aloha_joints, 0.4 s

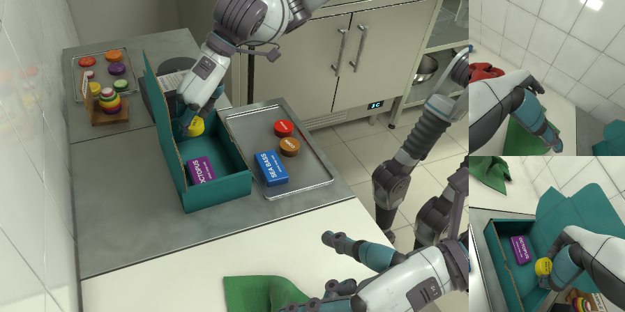R joints 53 35 -33 108 27 -84 10, 751 -220 113, 11 -27 -96, 93 37 0, 26, tips 21 25 153, 22 89 154, 9 55 79. L joints 37 19 2 105 42 -63 50, 798 226 168, 34 -77 -54, -91 -41 1, 83, tips 21 14 152, 22 -125 154, 8 -54 93. Torso joints 518. Base. Camera 1026 397 670, -37 -60 -71, -85 53 -1
[0.644, 0.335, 0.035, 1.825, 0.727, -1.098, 0.876, 0.70, 0.021, 0.014, 0.152, 0.022, -0.125, 0.154, 0.008, -0.054, 0.093, 0.932, 0.612, -0.570, 1.882, 0.467, -1.462, 0.170, 0.22, 0.021, 0.025, 0.153, 0.022, 0.089, 0.154, 0.009, 0.055, 0.079, 0.518, 0.000, 0.000, 0.000]

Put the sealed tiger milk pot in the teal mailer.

[0.644, 0.335, 0.035, 1.825, 0.728, -1.097, 0.876, 0.70, 0.021, 0.013, 0.152, 0.022, -0.130, 0.153, 0.008, -0.054, 0.094, 0.942, 0.612, -0.566, 1.854, 0.459, -1.448, 0.165, 0.09, 0.022, 0.035, 0.151, 0.023, 0.078, 0.152, 0.009, 0.055, 0.079, 0.518, 0.000, 0.000, 0.000]
